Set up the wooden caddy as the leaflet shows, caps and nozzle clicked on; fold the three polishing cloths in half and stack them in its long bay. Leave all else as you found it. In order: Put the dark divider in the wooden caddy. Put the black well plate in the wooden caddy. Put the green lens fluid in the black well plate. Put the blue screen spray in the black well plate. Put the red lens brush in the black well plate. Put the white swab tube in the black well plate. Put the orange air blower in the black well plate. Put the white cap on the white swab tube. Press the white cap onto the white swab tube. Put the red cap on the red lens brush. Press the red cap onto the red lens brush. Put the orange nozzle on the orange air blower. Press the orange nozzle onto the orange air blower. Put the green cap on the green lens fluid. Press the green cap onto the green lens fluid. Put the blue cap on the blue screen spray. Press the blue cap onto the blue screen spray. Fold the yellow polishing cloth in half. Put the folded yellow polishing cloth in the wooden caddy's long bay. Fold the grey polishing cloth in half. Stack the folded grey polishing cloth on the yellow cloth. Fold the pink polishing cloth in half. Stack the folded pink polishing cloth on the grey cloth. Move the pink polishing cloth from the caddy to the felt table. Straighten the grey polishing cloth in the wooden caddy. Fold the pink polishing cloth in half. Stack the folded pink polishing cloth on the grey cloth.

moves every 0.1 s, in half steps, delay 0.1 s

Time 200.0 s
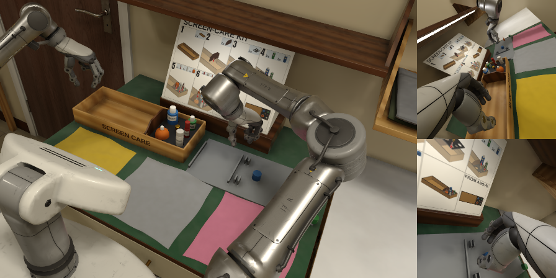C541 R545667445501600501588499547036t514524634i526576636m507577635r489543572e575600362 L415652487500600499401500487035t514475634i525424635m507424635r489457571e345641424

R560504464
R560504464500496500500
R559504464498494501500
R559506464498494501500e535504451
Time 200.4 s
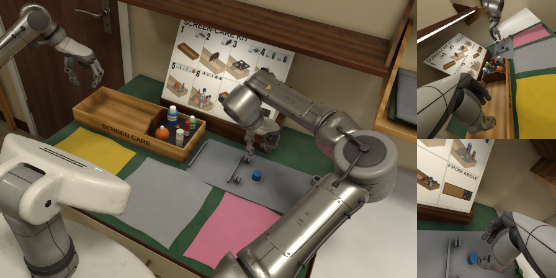C541 R557668438501600501587499550036t514524634i526576636m507577635r489543572e584601351 L415652487500600499401500487035t514475634i525424635m507424635r489457571e345641424

R560506464500494500500
R560504462500494500500
R560504462500496500500
R559506464500496500500
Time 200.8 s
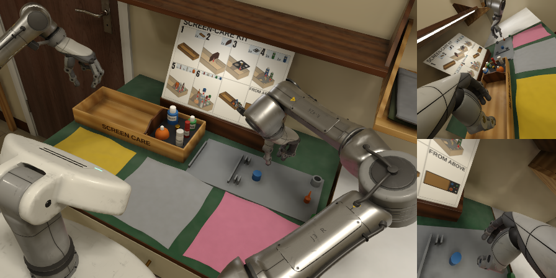C541 R570669430500600500584499554036t514524634i526576636m507577635r489543572e591602340 L415652487500600499401500487035t514475634i525424635m507424635r489457571e345641424

R560506464500494500500
R560504464500494500500
R560504464500496500500
R559506464500496500500
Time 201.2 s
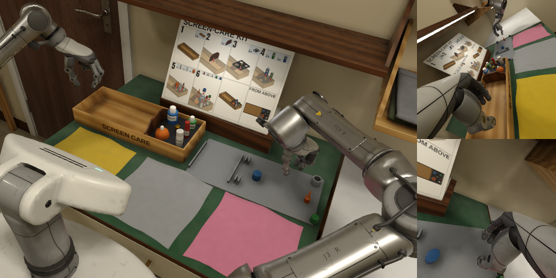C541 R582671423500600500582499557036t514524634i526576636m507577635r489543572e597605327 L415652487500600499401500487035t514475634i525424635m507424635r489457571e345641424

R555508466500494500500
R546518470
R534530478500496500500e508510479
R520544486
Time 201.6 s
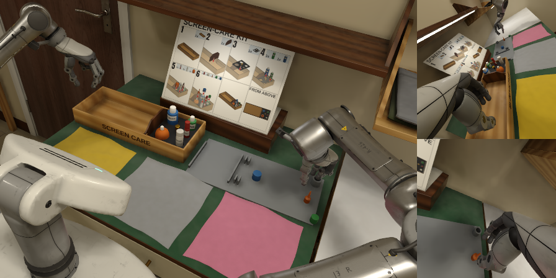C541 R592673417500600500580500560036t514524634i526576636m507577635r489543572e600607320 L415652487500600499401500487035t514475634i525424635m507424635r489457571e345641424

R512554492
R505556496
R501550497
R499538498
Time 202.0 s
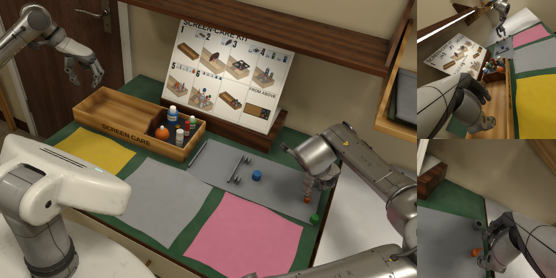C541 R595685416500600500580500561036t514524634i526576636m507577635r489543572e601611320 L415652487500600499401500487035t514475634i525424635m507424635r489457571e346641424

R499526498
R499512498
hold
hold
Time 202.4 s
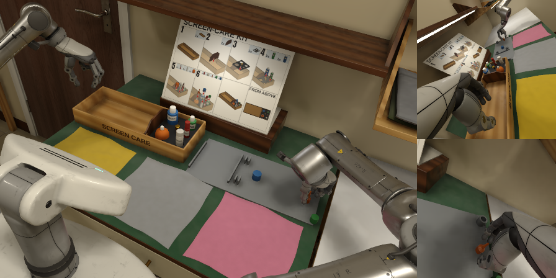C541 R595690416500600500580500561036t514524634i526576636m507577635r489543572e602612321 L415652487500600499401500487035t514475634i525424635m507424635r489457571e346641424

hold
R499502498
R499506498
R497512499
R497514499
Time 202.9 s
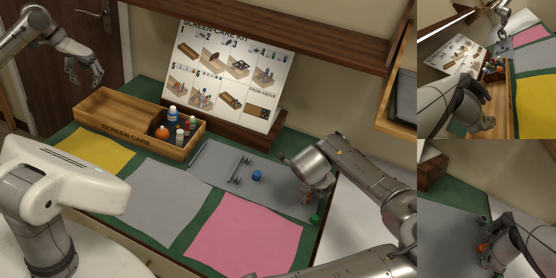C541 R595692416500600500580500560036t514524634i526576636m507577635r489543572e602613321 L415652487500600499401500487035t514475634i525424635m507424635r489457571e346641424

R497510499
R499506498
hold
hold
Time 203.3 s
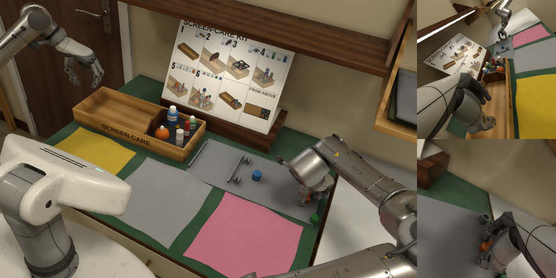C541 R595694416500600500580500560036t514524634i526576636m507577635r489543572e602613322 L415652487500600499401500487035t514475634i525424635m507424635r489457571e346641424

hold
Rt501506500i500495500m500496500
Rt501507500i500493500m500495500
Ri500493500m500495500
Rt501505500i500493500m500495500
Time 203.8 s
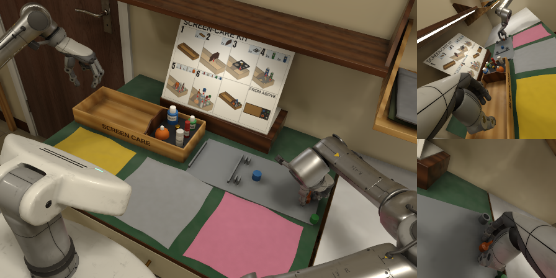C541 R595694416500600500580500561024t515531634i526570636m507572635r489543572e602614322 L415652487500600499401500487035t514475634i525424635m507424635r489457571e346641424

Rt501504500i500493500m500495500
Rt501504500i500493499m500495500
Rt501505500i500493499m500495500
Rt500500499i500498500m500495500
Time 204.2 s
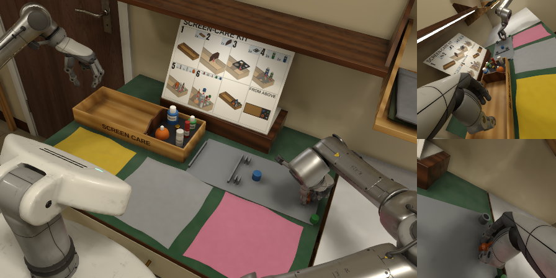C541 R595694416500600500580500561014t516534635i526563636m507566635r489543572e602614322 L415652487500600499401500487035t514475634i525424635m507424635r489457571e346641424

Rm500495500
Rm500495500
Rm500495500
Rt500502500i499497499m500499499
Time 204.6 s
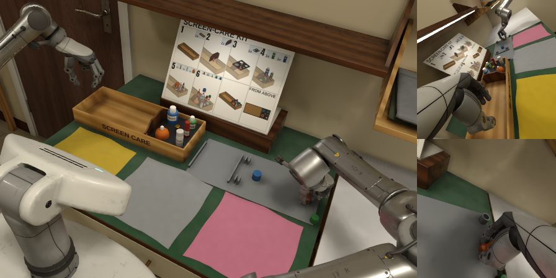C541 R595694416500600500580500560013t516533634i526562636m507561636r489543572e602614322 L415652487500600499401500487035t514475634i525424635m507424635r489457571e346641424

Rt501507499i499495498m500498498r500501498
Rt501511498i499494498m500497498r500500497
Rt501509498i499496499m500498499r500500497
Rt501508498i499495499m500497499r500500497
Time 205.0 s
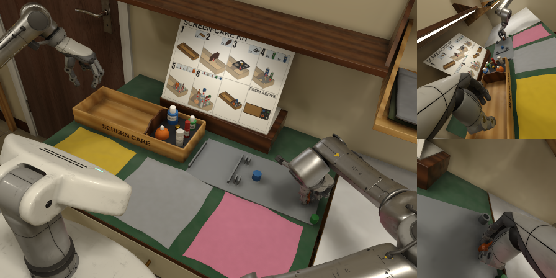C541 R595694416500600500580500561011t516534634i526561636m507561635r489543569e602614322 L415652487500600499401500487035t514475634i525424635m507424635r489457571e346641424

Rt500508498r500500497
Rt500508498i499494498r500500497
hold
R499490498t500508498r500501497
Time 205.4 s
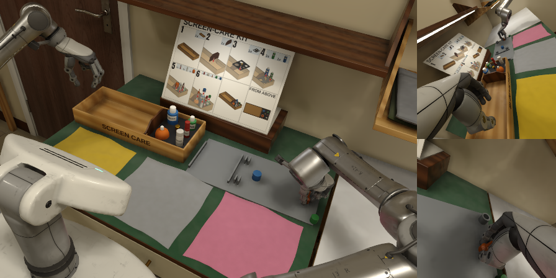C541 R595694416500600500580500560011t516534634i526561636m507561635r489543565e602614322 L415652487500600499401500487035t514475634i525424635m507424635r489457571e346641424

R499476498
R499458498
R497446499t500508498r500501498
R486444504500498500500
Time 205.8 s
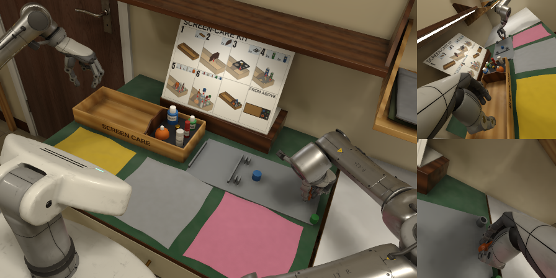C541 R595686416500600500580500561011t516534634i526561636m507561635r489545563e601611320 L415652487500600499401500487035t514475634i525424635m507424635r489457571e346641424

R470450511500496500500e490478516
R454460519500492500500t501508498r500501499e486478528
R442468527500490500500
R437472526500490500500
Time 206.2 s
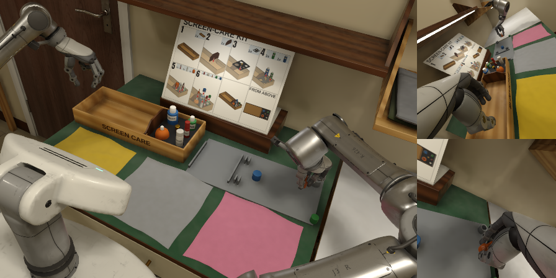C541 R586678420500600500576499564011t516534634i526561636m507561635r489546561e599607324 L415652487500600499401500487035t514475634i525424635m507424635r489457571e345641424

R435474527500490500500
R435472527500490500500
R435472527500490500500
R436472529501490502500
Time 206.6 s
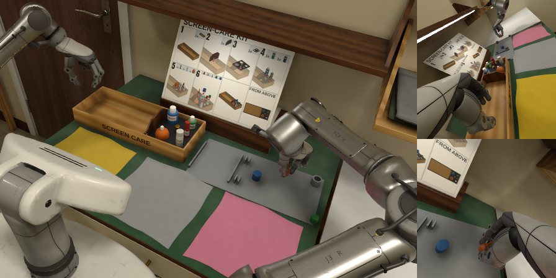C541 R572672426501600500572499570011t516534634i526561636m507561635r489546561e595604332 L415652487500600499401500487035t514475634i525424635m507424635r489457571e345641424

R436474529501490502500
R436474527500488500500e472484546
R436474527500488500500e470482545
R437472526500490500500
